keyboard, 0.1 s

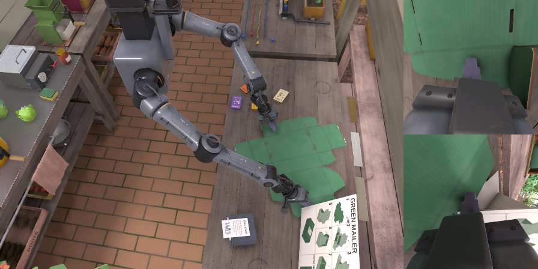R 369 1380 454, 69 68 -25, 64 -73 -24, 0. L 270 1390 889, 43 85 -31, -88 48 8, 0. Base. Camera 1408, -8 85 53, 100 9 0

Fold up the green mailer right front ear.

R> d1 f1 w3 L> d1 r10 s1 k1 j1 z40
